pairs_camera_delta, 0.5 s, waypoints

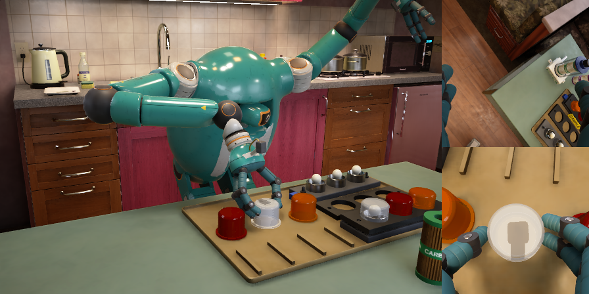R 100 133 908, 36 89 -27, -81 16 -57, 54, tips 0 -36 145, 12 35 146, -12 35 147. L 657 -379 1298, 46 86 -19, -25 -8 -96, 126, tips 0 75 145, 12 -74 147, -12 -74 147. Base. Camera 418, 1 -96 -27

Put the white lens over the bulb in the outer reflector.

R: position x=+3 y=-29 z=-5 grip=-18 thumb thumb_x=+0 thumb_y=+12 thumb_z=-2 index index_x=+0 index_y=-9 index_z=-1 middle middle_x=+0 middle_y=-9 middle_z=-2 | base forward=+0 left=+0 turn_left=+0.0
